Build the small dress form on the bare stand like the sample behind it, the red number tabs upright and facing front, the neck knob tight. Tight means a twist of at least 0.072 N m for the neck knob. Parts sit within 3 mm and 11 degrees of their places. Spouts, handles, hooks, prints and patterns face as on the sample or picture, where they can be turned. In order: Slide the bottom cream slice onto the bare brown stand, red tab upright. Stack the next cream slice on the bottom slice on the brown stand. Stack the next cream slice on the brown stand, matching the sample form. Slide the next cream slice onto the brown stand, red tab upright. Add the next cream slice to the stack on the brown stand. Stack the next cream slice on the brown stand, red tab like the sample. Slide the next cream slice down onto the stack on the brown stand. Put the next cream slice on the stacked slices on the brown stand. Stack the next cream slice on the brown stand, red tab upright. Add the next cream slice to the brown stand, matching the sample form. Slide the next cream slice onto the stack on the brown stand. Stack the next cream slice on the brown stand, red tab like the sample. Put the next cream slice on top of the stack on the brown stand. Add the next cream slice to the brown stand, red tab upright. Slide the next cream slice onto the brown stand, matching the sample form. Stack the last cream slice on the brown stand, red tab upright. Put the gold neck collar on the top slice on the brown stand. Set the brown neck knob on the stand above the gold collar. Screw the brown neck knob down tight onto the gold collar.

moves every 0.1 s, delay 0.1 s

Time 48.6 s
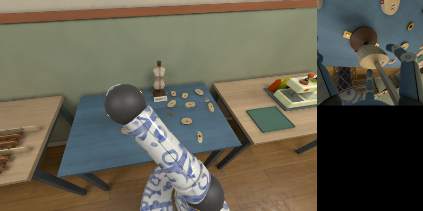C549 R484669357541591505590459516130t500389627i546525649m452526649e479555299

Ri496499498m505499498
Rm503499499
hold
hold
R491491498
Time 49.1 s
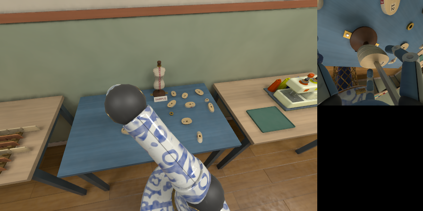C549 R484669357541591505590459516123t500389627i542524647m458524647e479555299

R480483498
R468481502500500501500
R462484511500499503500
R472489528499499504500
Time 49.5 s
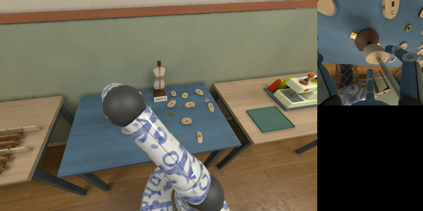C549 R474663358540592506590460516123t500389627i542524647m458524647e478555298

R490494543499499505500
R510498548499499505500
R524501546500499506500
R534502542500499506500
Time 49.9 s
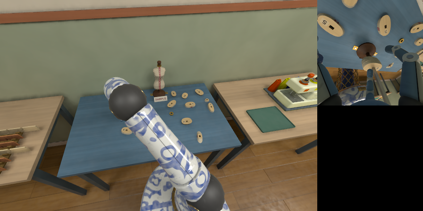C549 R472660375533594504592466518123t500389627i542524647m458524647e482561310

R539503537500499505500
R542503533500499505500
R544504530499499505500
R545505529499499506500
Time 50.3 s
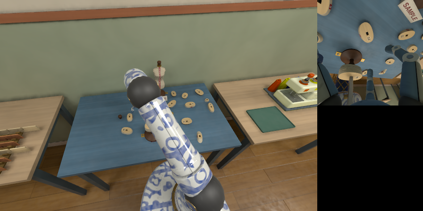C549 R489662391526597504595474519123t500389627i542524647m458524647e493563321

R546506527500499506500
R548505525500499505500
R548506523500500505500
R548508522500500505500
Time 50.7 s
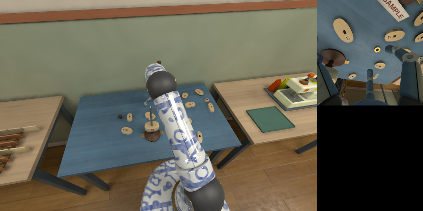C549 R509664402518598503596482521123t500389627i542524647m458524647e506566330

R548508521500499505500
R549509520499499505500
R550510519499499505500
R549513518500499505500
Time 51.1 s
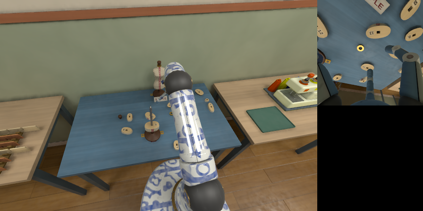C549 R530668411510599501597490522123t500389627i542524647m458524647e521573338

R549515517500499505500
R546519516499499505500
R542522514499499505500
R531524510
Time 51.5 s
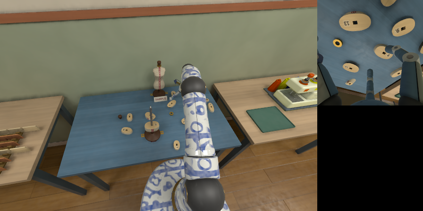C549 R550676419502600499597498524123t500389627i542524647m458524647e537589344

R518522505501500501500
R506513502
hold
R500500500
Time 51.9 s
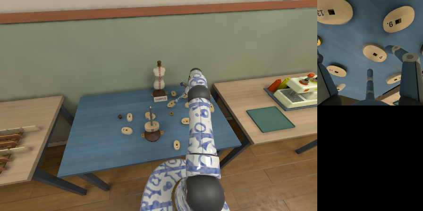C549 R557683421500600500597500524123t500389627i542524647m458524647e541595345

hold
hold
hold
hold
R500510500
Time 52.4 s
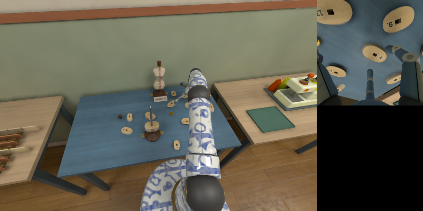C549 R557683421500600500597500524123t500389627i542524647m458524647e541595345

R500520499
R500519499
R500514499
R500507500
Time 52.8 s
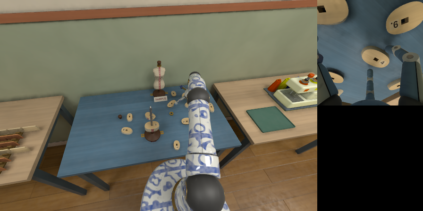C549 R557691420500600500597500524123t500389627i542524647m458524647e541600346

hold
R500500500
hold
Ri491495500m508495500
Ri492496502m508495502
Ri490494501m510495501
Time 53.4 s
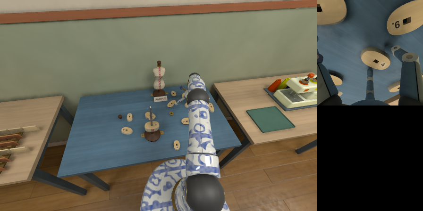C549 R557692420500600500597500524115t500389627i537521647m462521647e541600346

Ri490494501m510495501
Ri489493499m511494499
Ri488494499m511494499
Ri487495498m512495498
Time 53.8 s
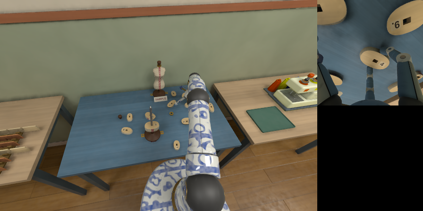C549 R557691420500600500597500524106t500389627i531515649m468516648e541600346

Ri488497498
Rm512498498
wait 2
R496489495
R491477490
